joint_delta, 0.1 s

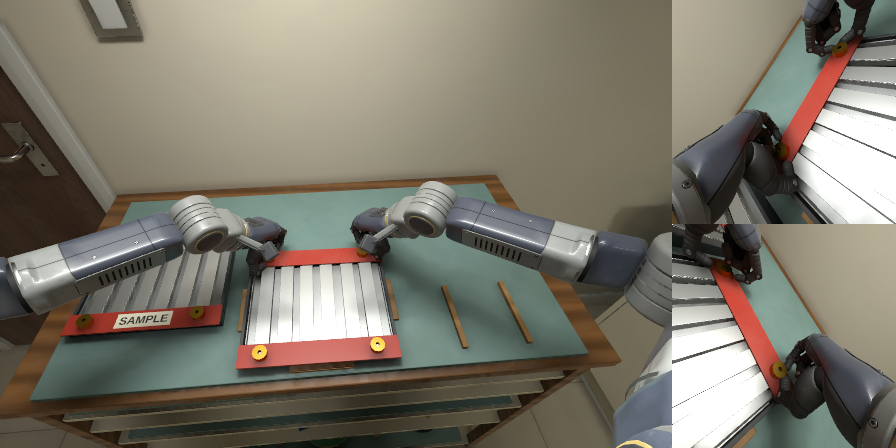R joints 42 76 -98 89 61 -46 24, 559 -114 896, 1 0 -100, 85 53 0, 0, tips 15 37 106, 18 60 107, 6 45 63, -10 43 56, -22 42 50. L joints 40 79 -101 89 62 -45 29, 553 99 894, -1 1 -100, -86 51 1, 22, tips 17 -21 106, 17 -72 108, 6 -43 74, -10 -41 66, -22 -39 59. Torso joints 594. Base. Camera 116 -10 1456, 69 -5 -72, -8 -100 0

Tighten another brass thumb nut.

R492499498506498498506499t505516490i503486491m500500500r500500500l500500500 L472451535532317359770501t500501500i500500500m500500500r500500500l501500499 B500500500
